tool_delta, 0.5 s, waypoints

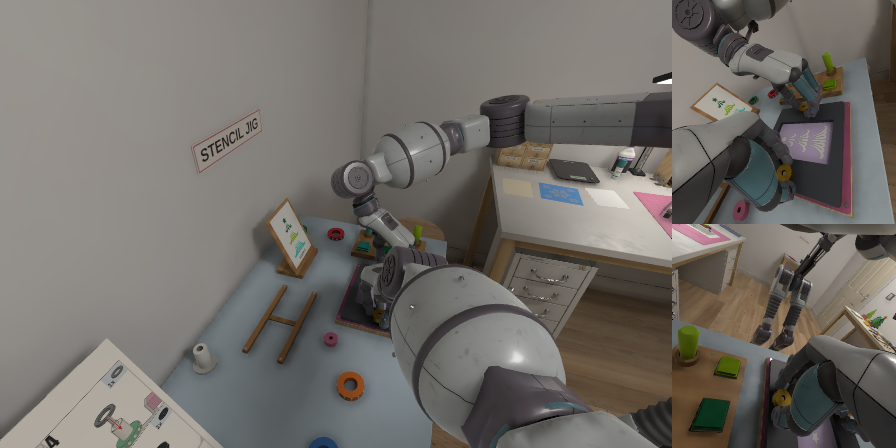R 146 578 640, 1 100 0, 79 -1 -62, 24, tips 21 34 153, 34 78 155, 9 77 154. L 100 579 494, 0 100 0, 37 0 -93, 22, tips 21 -37 153, 34 -79 155, 9 -79 155. Base. Camera 625, 0 57 82, 100 -1 0

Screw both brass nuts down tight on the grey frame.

R501499501499500574480t505540485i497480493m499484492 L500500500499500557482t504465486i497521493m498519491 B500500500
